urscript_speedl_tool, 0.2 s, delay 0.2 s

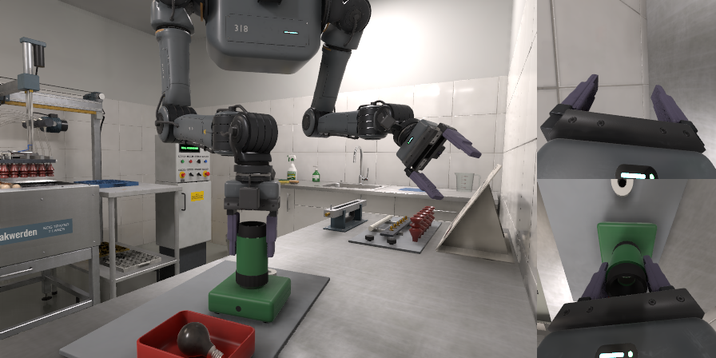R -27 167 579, 0 100 0, 99 0 -12, 57. L 351 28 617, 26 58 -77, -35 80 48, 94. Base. Camera 282, 0 7 100, 100 -1 0

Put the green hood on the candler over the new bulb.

speedl(in_tool([0.000, 0.005, 0.001, 0.00, 0.00, 2.02]), a=5) # right
rq_move(126) # right
speedl(in_tool([0.000, 0.000, 0.000, 0.00, 0.00, 0.00]), a=5) # left
rq_move(0) # left
set_base([0.000, 0.000, 0.00])
